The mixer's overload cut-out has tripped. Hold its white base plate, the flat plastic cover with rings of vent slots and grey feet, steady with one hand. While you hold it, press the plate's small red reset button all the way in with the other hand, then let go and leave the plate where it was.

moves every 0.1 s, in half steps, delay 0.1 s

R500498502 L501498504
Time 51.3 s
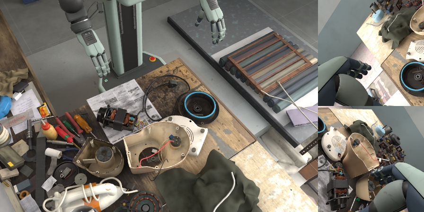C557 R455666393499600500555501417081t513490603i518589604m503590605r489590602e463584463 L544653419500600500445500583081t513510603i518411604m503411605r489410602e536587508

Rt506503501i500503499m500501500
Rt531522501i501508497m500508499r500503499
Rt549548489i503521488m500519496r499511496
R501498504t544570472i504527481m500530487r497524487
Rt512577460i504524481m500529483r496526483
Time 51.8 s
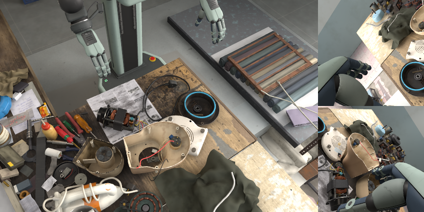C557 R455666393499600500555501417078t540507604i519596601m503598605r489593601e463584463 L544653419500600501445500583081t513510603i518411604m503411605r489410602e536587508

Rt490556467i502514486m500517489r497519486
Rt482531481i501503497m501508493r498508494
Rt489509496i501500500
Rt494499504i501493507m500476514r501488509
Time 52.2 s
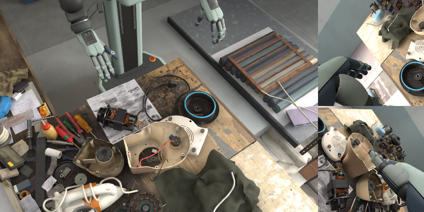C557 R455666393499600500555501417027t554582565i522619584m503625590r486619585e463584463 L544653419500600501445500583081t513510603i518411604m503411605r489410602e536587508

Rt492491511i502484513m500430511r503448517
Rt485486514i501477516m501411478r506417492
Rt480485511i501482511m501432454r505426458
Rt485490505r504460451
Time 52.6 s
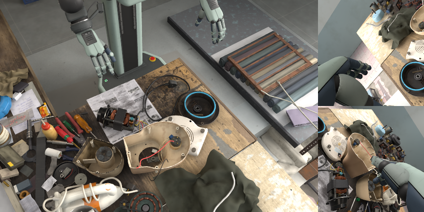C557 R455666393499600500555501417000t543577574i524605596m504561601r488571602e463584463 L544653419500600501445499583081t513510603i518411604m503411605r489410602e536587508

Rt491494502i500494502m500496480
Rt497498500i500497501m500500494r500500490
Rt499498501m500501495r500501495 L500500502
R506504501t500498500r500501496 L495506497498504500500t500497501i500503501m500504500r500504500
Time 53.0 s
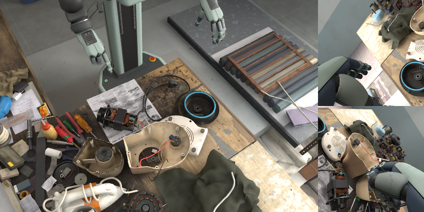C557 R455666393499600500555501417000t528567579i524593602m504533558r492531553e463584463 L544653419500600501445500583081t513510603i518411604m503411605r489410602e536587508

R516514496 L488518490498508500500t500493501i500507501m500507500r500507500
R527528490500500498500t500499500 L479534479496516499500t500490501i500510501m500510500r500510500
R538542484 L467550466493524497500t500489500i500511500m500511500r500511500
R547554479498500498500 L457566456492530497500t500489500i500510500m500511500r500511500
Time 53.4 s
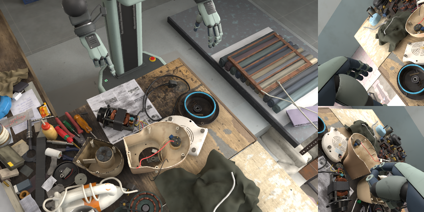C557 R458670392500600500555500417000t528565579i524592602m505534554r492532549e465586461 L541657416500600499451501587074t513504605i518418606m503417605r489417602e536589506

R555560476498500498500 L454576450490534499500t500489500i500511500m500512500r500511500
R557564475497500496500 L456580448490534497500t500489500i500511500m500512500r500511500
R555566476 L456580448490534497500t500498500i500500499m500502500r500505500
R553568476499500496500 L456582446490536497500t500487499i500505500m500502500r500505500
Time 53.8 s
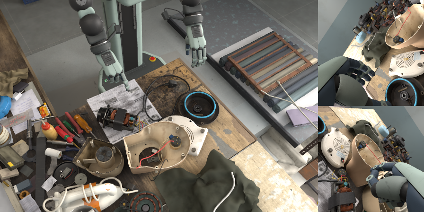C557 R470683386502600500556499417000t528565579i524592602m505534554r492532549e471593453 L532674404501600492473508596048t513491605i518431606m503431605r490430602e537597496

R553568474 L460584445488536498500t499500500i500502500m500502500r500501500
R551568472497500496500e533558465 L464584447488536500500t500497500i500505500m500505500r500504500e517590447
R551570474 L468584446490538499500t500499500i500504500m500505500e525604452
R547568477498500498500 L474582447490536497500t501486498i500507499m500503499r500503500e518612457
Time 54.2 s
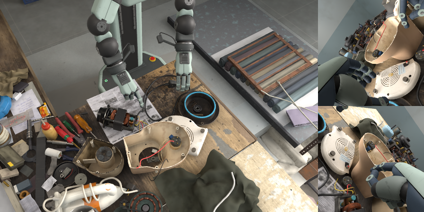C557 R481699380504600499556497417000t528565579i524592602m505534554r492532549e477604445 L522693391500599484500516599039t512486604i518435605m503434605r490434602e538614484

R541564476497500496500 L479580453490532497500t500499500i500501500m500501500e503612465
R531556479 L484568460490526499500t500496500i500503500m500502500
R524546482 L489556467492522499500t500505501i500498501m500500501
R517532489 L497540476494516499500i500499500
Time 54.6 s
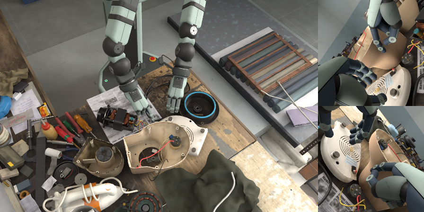C557 R491714375507600499556495417000t528565579i524592602m505534554r492532549e481616439 L517711380497597478525522594030t513481604i518439605m503437605r490437602e539637476

R511522494 L500526486496512499500t500503500
R506510497 L501512496
R502502502 L500504502498502500500
hold
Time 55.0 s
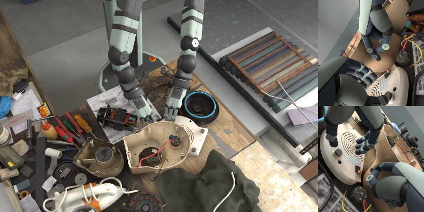C557 R493720372507600499556495417000t528565579i524592602m505534554r492532549e482621437 L517718376496597476534524591033t513483604i518438605m503437606r490437602e536649475

L501496504
R500498502500500498500
hold
hold
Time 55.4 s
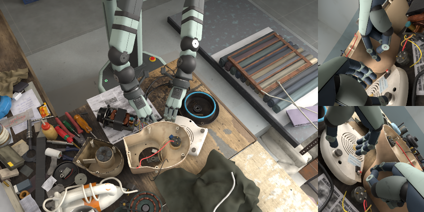C557 R493720372507600499556495417000t528565579i524592602m505534554r492532549e482621437 L517718376495597475534525591034t513484604i518438605m503437606r490437602e537649475

L501496508
hold
L501496506
hold
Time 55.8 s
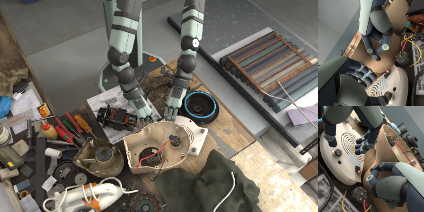C557 R493720372508600499556495417000t528565579i524592602m505534554r492532549e482621436 L517717376495597475534525591034t513484604i518438605m503437606r490437602e537648475

hold
L503508506t500499500i500501500m500502499r500502500
L505516507t500495500i500504500m500506499r500505500
L505518505r500505500
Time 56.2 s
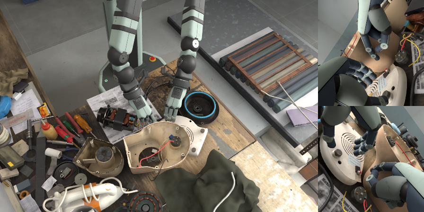C557 R493720372508600499556495417000t528565579i524592602m505534554r492532549e482621436 L517719376495597475534525591033t513483604i518438605m504438605r490438602e537648475

L505516503t500495500i500504500m500505500r500505500
L501514504t500496500i500504500m500504500r500505500
L501508504t500496500i500504500m500504500r500505500
L501506504t500496500i500504500m500504500r500505500
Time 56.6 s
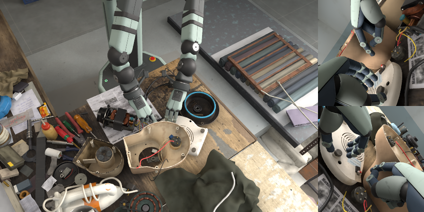C557 R493720372508600499556495417000t528565579i524592602m505534554r492532549e482621436 L517723376495597475534525591021t513478604i518443605m504445605r490444602e537652475

Lt500496500i500504500m500504500r500505500
Lt500498500i500504500m500504500r500505500
L501498504t500502500i500504500m500504500r500505500
Li500505500m500504500r500505500
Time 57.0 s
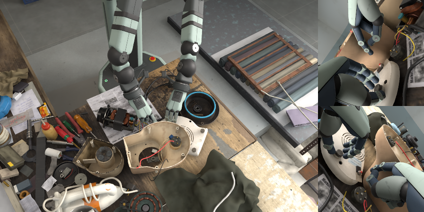C557 R493720372508600499556495417000t528565579i524592602m505534554r492532549e482621436 L518724376495597475534525591013t513474605i518448605m504449605r490450602e536653475

Li500505500m500505500r500505500
Li500505500m500499500r500505500
Lt500498500i500501500m500500499r500503500
R504502501 Lt500492498i500502498m500501499
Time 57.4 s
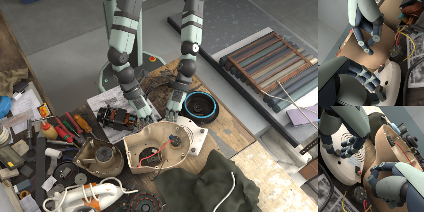C557 R493720372508600499556495417000t528565579i524592602m505534554r492532549e482621436 L517724376495597475534525591012t513477605i518452606m503452605r490456602e536653475

R510510501 Lt500491498i500502498
R512518500 Li500504499m500503500
R510520501
R508518501 Lt500496499m500503499
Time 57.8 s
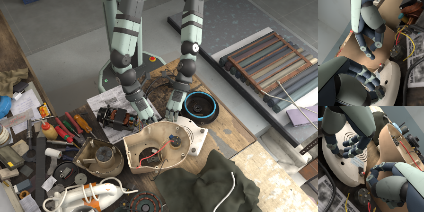C557 R495723372508600499556495417000t528565579i524592602m505534554r492532549e482623436 L518723376495597475534525591007t513472604i518453605m503452605r490457602e537653475

R504516501 Lm500504499r500501500
R502514502 Lt500495499i499503499
R503514504 Lr500502500
R503514506 Lt500494499
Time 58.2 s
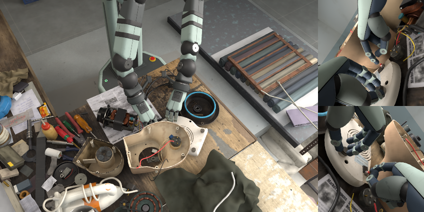C557 R496727372508600499556495417000t528565579i524592602m505534554r492532549e483626435 L517723376495597475534525591006t513473604i517455605m503453605r490457602e536653475

R501512504
R501508504 Lt500492498i500503499m500504498
R501506504 Li500504499
R500500502500500502500 Lt501490497i500505498m501506497r500501500
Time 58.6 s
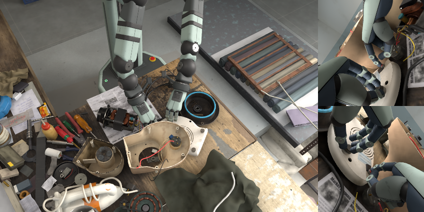C557 R497729372508600498556494417000t528565579i524594601m505534554r492532549e483628434 L517723376495597475534525591006t513472604i517455605m503453605r490459602e536653475

R500492502i500498501 Lt501489497i500506498
R498480500
R498472498i500498501 Lt500488496i499507498m500507497
R498474500 Lt500486495i499507497
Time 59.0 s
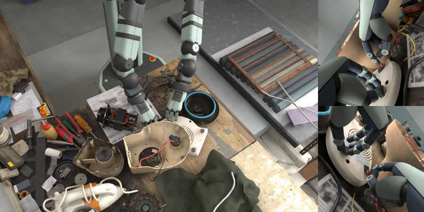C557 R496726372507600498556494417000t528565579i524592602m505534554r492532549e483627435 L518723376495597475534525591005t514472604i518455605m504454605r490460602e537653475

Ri501500500 Lt500485495i499508497
Ri500501500 Lt500484494i499509496m501508496r500501500
hold
hold
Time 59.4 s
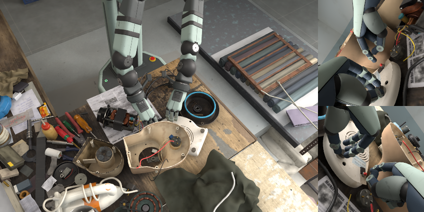C557 R496724372507600498556495417000t528565579i524592602m505534554r492532549e482625436 L518723376495597475534525591004t513471604i517455605m502454605r490460602e537653475

Lt501484494m501506497
hold
R500496502
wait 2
R501498504
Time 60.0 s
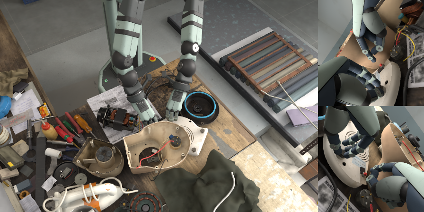C557 R496724372507600499556495417000t528565579i524593602m505534554r492532549e482624436 L517723376495597475534525591004t513470604i517454605m502454605r490461602e537653475

hold
R500496502 Lr500499500
R498488502 L501498504t501493498i500502499m501499500r499492501
R496476503 L501496504t500509501i501486501m500487501r499479502
R491460505 L499488504t500520501i501477500m500481500r499471501
R483448511 L499476506t499523501i500477500m500478500r500479499
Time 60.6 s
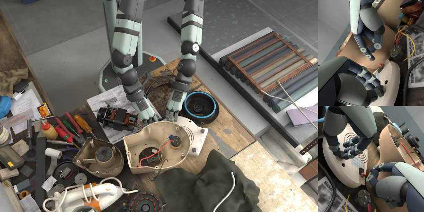C557 R496721372507600498556495417000t528565579i524593602m505534554r492532549e482622437 L518723376495597475534525591006t513470604i517452605m503451606r489453603e537653475

R473436520 L501458508t499516500i500484499m501485499r501490498
R462428530e490450526 L502442514i500494499r501494498
R457428537e488450528 L502428526
R455434541 L502420540
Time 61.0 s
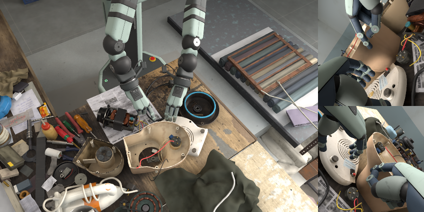C557 R490708375507600498556495417000t528565579i524593602m505534554r492532549e480612441 L518715377495597475534525591049t512491605i518429605m503430605r489432602e539644475

R459446538 L504426552
R466458531 L502438556
R477472522 L503456548
R486482514 L503474534
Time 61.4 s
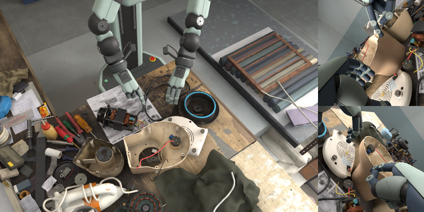C557 R481696383507600498556494417000t528565579i524593602m505534554r492532549e476602447 L518699387495597475533526591051t512492605i518429605m504429605r489429602e545623481

R493490507 L501488518
hold
hold
hold
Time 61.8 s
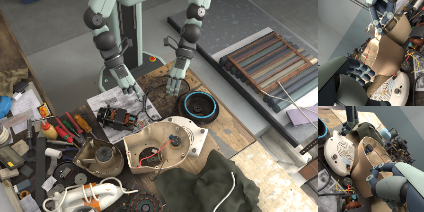C557 R479694384507600498556495417000t528565579i524593602m505534554r492532549e475600449 L518696392495597475534525591051t512492605i518429605m504429605r489429602e546618484

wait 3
L502500502
hold
hold
L500498502
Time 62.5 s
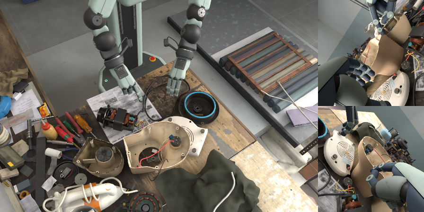C557 R479694384507600498556495417000t528565579i524593602m505534554r492532549e475600449 L518696391495597475534525591051t512492605i518429605m504429605r489429602e546618484

hold
hold
hold
hold
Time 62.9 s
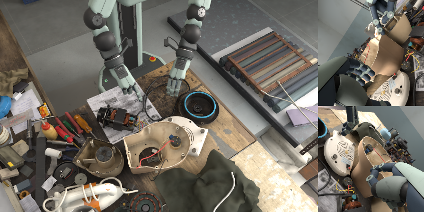C557 R479694384507600498556495417000t528565579i524593602m505534554r492532549e475600449 L518696391495597475534525591051t512492605i518429605m504429605r489429602e546618484

hold
hold
hold
hold
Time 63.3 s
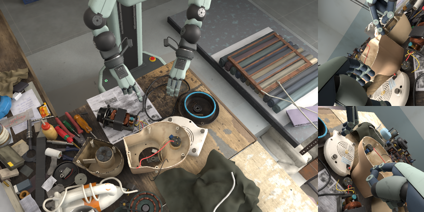C557 R479694384507600498556495417000t528565579i524593602m505534554r492532549e475600449 L518696391495597475534525591051t512492605i518429605m504429605r489429602e546618484

done
